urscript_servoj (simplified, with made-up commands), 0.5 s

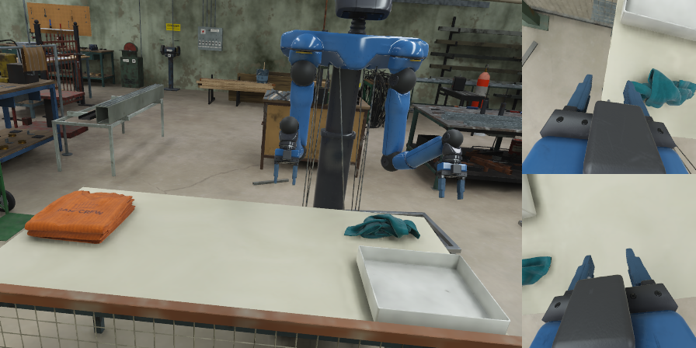R joints 10 -7 138 5 -103 -8, 436 -261 196, 47 0 -88, 0 -100 0, 60. L joints 34 -2 132 16 -106 -26, 426 380 192, 47 -1 -88, 0 -100 1, 59. Torso joints 713. Base. Camera 1841 -289 736, -94 -4 -35, -7 100 6
right: servoj([0.1807, -0.1262, 2.4143, 0.0863, -1.8033, -0.1376])
right: rq_move(92)
left: servoj([0.5985, -0.0312, 2.3030, 0.2842, -1.8502, -0.4620])
left: rq_move(95)
set_torso([0.713])
set_base([0.000, 0.000, 0.0000])

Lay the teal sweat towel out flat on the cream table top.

right: servoj([0.1861, -0.1269, 2.4143, 0.0903, -1.8027, -0.1409])
left: servoj([0.5954, -0.0330, 2.3071, 0.2820, -1.8507, -0.4599])
set_base([0.001, 0.016, 0.0000])
